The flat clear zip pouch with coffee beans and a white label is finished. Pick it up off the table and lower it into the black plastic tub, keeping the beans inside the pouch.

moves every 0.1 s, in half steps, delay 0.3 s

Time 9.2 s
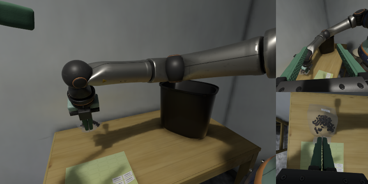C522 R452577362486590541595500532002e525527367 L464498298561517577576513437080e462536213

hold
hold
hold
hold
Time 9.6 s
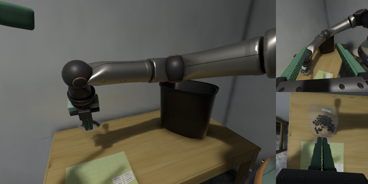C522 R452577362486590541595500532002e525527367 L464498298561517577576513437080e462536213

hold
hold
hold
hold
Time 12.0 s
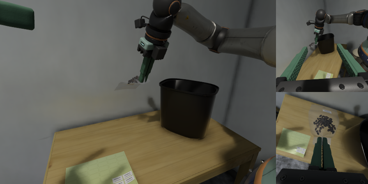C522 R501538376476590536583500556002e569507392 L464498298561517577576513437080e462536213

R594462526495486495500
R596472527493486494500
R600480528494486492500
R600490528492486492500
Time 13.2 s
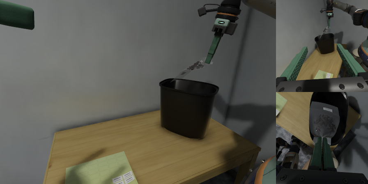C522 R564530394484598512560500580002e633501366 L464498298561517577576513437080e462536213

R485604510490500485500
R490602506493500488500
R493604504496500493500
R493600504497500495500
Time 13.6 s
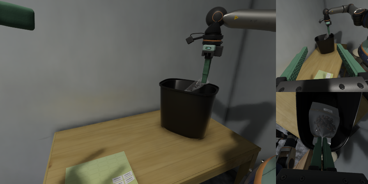C522 R564551398499600500558500581002e630496368 L464498298561517577576513437080e462536213

R495596503497500495500
R496584501497500495500
R498576501497502495500
R497562503
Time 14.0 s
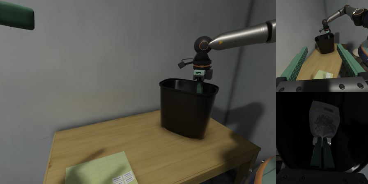C522 R562574399506600496558500581002e624497375 L464498298561517577576513437080e462536213

R498548501499500498500
R498528501
hold
hold
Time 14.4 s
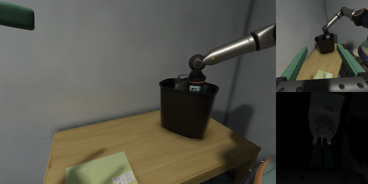C522 R562590399509599494559500581002e617500380 L464498298561517577576513437080e462536213

hold
R500500500
hold
hold
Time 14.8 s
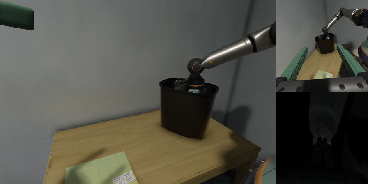C522 R561592399510599493558500581002e615501381 L464498298561517577576513437080e462536213

hold
R500502500500500500534
R500504500
R500500500
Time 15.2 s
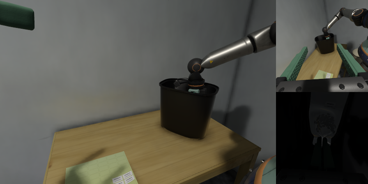C522 R561592399509599494558500581002e615501381 L464498298561517577576513437080e462536213

R500492500e505504497
R498468501501500504500e518498488
R498444501504500507500e526488480
R498422501506500508500e534484474
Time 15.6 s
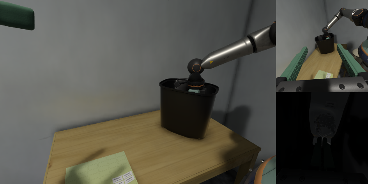C522 R561592399509599494558500581009e616501381 L464498298561517577576513437080e462536213

R498412501506500508500e535488472
R497408503508500510500
R497406503508500510500
R498404501509500513500
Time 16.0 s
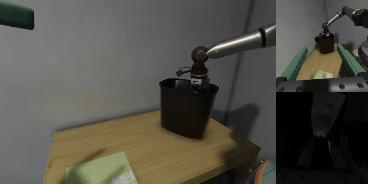C522 R561579400504600497559500581036e621499377 L464498298561517577576513437080e462536213

R498406499512500518500
R500406500515500521500e538504461
R502410499516498523500e536514460
R502410501518498526500
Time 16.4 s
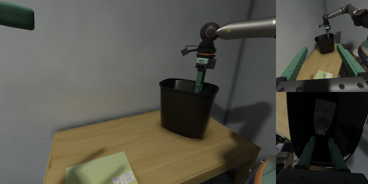C522 R560557400494600504559500581036e628496371 L464498298561517577576513437080e462536213

R502416499516500523500
R501448498510500515500
hold
hold
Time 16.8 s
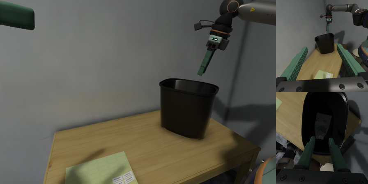C522 R561537400476596517558500581036e636498361 L464498298561517577576513437080e462536213

hold
R500500500
hold
hold
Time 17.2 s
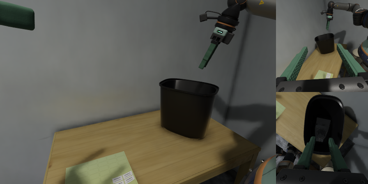C522 R561533400472594520558500581036e638499358 L464498298561517577576513437080e462536213

hold
hold
hold
hold
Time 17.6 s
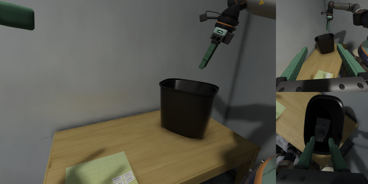C522 R561533400472594520558500581036e638499358 L464498298561517577576513437080e462536213

hold
hold
hold
hold
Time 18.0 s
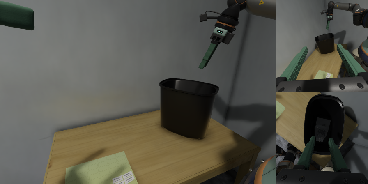C522 R561533400472594520558500581036e638499358 L464498298561517577576513437080e462536213

hold
hold
hold
hold
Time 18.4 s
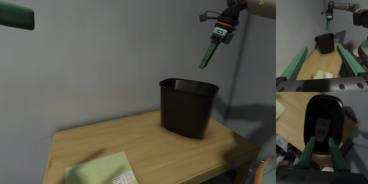C522 R561533400472594520558500581036e638499358 L464498298561517577576513437080e462536213

done
